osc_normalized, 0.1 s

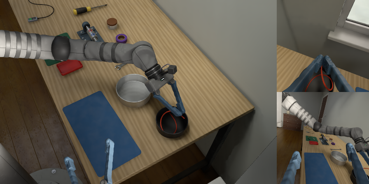R 389 -183 261, 6 100 -7, 91 -3 41, 124. L 731 -63 149, 36 -73 -59, -90 -44 0, 0. Camera 439 -537 1006, 16 57 -81, 96 -28 0

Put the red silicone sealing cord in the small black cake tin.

[0.000, 0.000, 0.000, 0.000, 0.000, 0.000, -1.00, 0.027, 0.042, -0.101, 0.025, 0.011, 0.002, 0.97]
